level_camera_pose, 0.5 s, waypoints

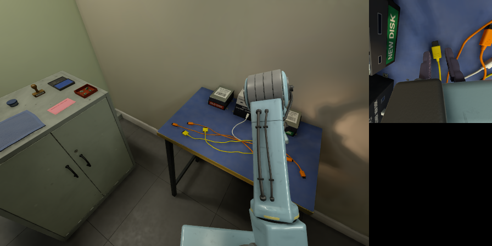R 464 654 534, 45 89 -3, -5 -1 -100, 26. Base. Camera 680, 0 71 70, 100 0 0
R616663384545589497495499400026 B500500500

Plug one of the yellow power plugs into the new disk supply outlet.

R616666383545589497495499400026
